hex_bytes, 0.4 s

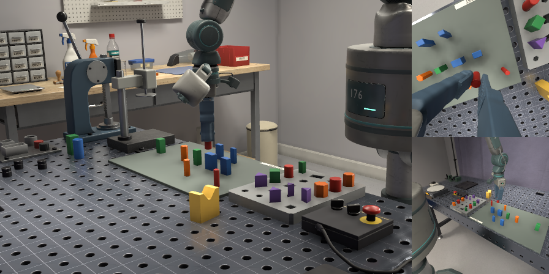R -7 309 1281, -1 100 -1, 0 -1 -100, 16. Base. Camera 425, -1 24 97, 100 4 0

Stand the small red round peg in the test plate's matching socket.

BF5A398007EC80596CFFF800800800
